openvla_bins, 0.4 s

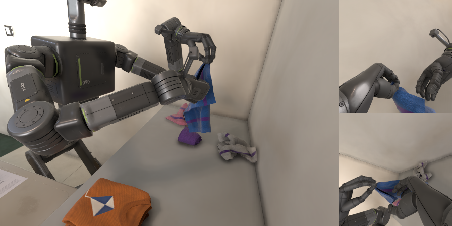R 87 -120 655, -5 -45 89, 88 40 25, 33, tips 15 23 125, 21 71 125, 4 71 125, -12 71 122, -28 73 109. L 133 -191 674, 35 94 -1, -66 26 71, 0, tips 15 -48 121, 21 -56 125, 4 -59 125, -13 -53 122, -28 -55 109. Base. Camera 1304, 9 -91 -40

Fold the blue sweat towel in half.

128 120 141 128 127 130 72 128 131 127 128 127 128 128 126 128 128 128 128 128 127 128 128 128 128 128 128 128 1 128 128 128 128 128 128 128 128 128 128 128 128 128 128 128 128 128 128
